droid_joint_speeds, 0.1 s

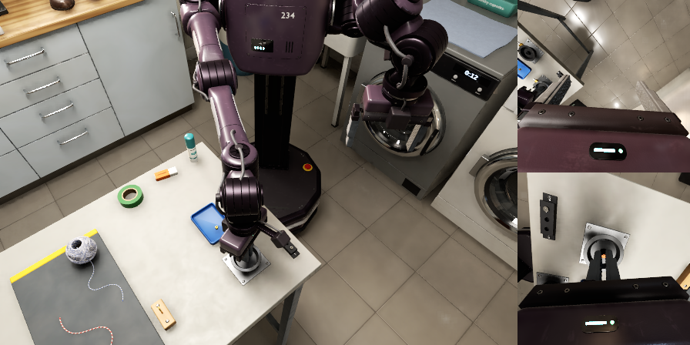R joints 78 -19 -5 17 10 -92 124, 714 -14 42, 6 2 -100, 91 -41 5, 6. L joints 146 18 -144 73 -84 57 122, 546 241 256, 0 0 -100, 0 100 0, 110. Torso joints 635. Camera 1044 45 763, -61 -6 -79, -10 99 0

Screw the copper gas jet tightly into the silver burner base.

[0.00, 0.00, 0.00, 0.00, 0.00, 0.00, 0.00, 0.87, 0.00, 0.00, 0.00, 0.00, 0.00, 0.00, 0.00, 0.00, 0.000]
